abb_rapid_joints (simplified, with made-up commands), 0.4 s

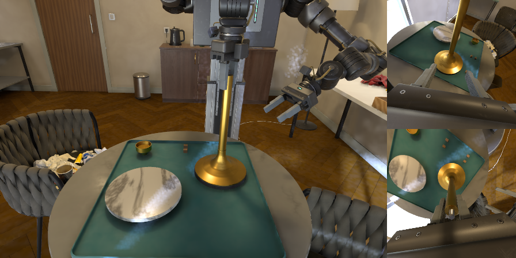R joints 109 4 -112 87 -70 20 125, 542 -56 1063, 0 0 -100, -74 68 0, 26. L joints 37 45 -50 114 -47 -8 -124, 487 111 956, 27 -79 -55, -95 -32 0, 70. Torso joints 810. Base. Camera 1194 -124 1250, -89 -4 -46, -5 100 2
T_ROB_R: MoveAbsJ [109.1,4.4,-112.4,87.4,-70.1,20.0,125.3], v10, fine, tool0;
T_ROB_R: g_MoveTo 25.7;
T_ROB_L: MoveAbsJ [37.0,45.0,-49.7,113.7,-47.1,-8.3,-123.6], v10, fine, tool0;
T_ROB_L: g_MoveTo 69.6;
Set_torso [809.5];
Set_base [0.0,0.0,0.0];

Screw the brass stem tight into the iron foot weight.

T_ROB_R: MoveAbsJ [112.9,3.0,-119.1,89.1,-62.5,23.3,98.4], v80, fine, tool0;
T_ROB_R: g_MoveTo 40.7;
T_ROB_L: MoveAbsJ [36.9,44.9,-49.7,113.7,-47.0,-8.3,-123.7], v10, fine, tool0;
Set_base [0.2,0.0,0.0];
